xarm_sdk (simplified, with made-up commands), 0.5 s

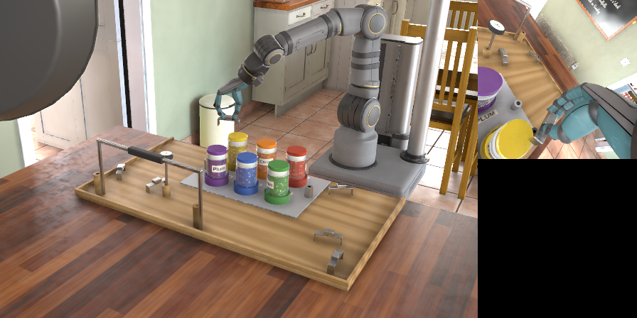R 335 -284 165, 0 1 -100, 27 -96 -1, 18, tips 13 24 104, 20 55 105, 6 55 105. Base. Camera 1581 474 705, -78 -46 -42, -51 86 2
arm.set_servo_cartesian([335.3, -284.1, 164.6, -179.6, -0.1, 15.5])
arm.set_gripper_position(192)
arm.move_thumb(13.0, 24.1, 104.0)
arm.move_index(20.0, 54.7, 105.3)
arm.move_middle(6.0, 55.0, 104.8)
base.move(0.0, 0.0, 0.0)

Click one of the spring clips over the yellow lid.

arm.set_servo_cartesian([342.1, -250.0, 151.9, -180.0, 0.0, -0.1])
arm.set_gripper_position(37)
arm.move_thumb(14.3, 39.1, 99.2)
arm.move_index(19.0, 47.5, 103.2)
arm.move_middle(5.0, 48.0, 102.1)
base.move(0.0, 0.1, 0.0)
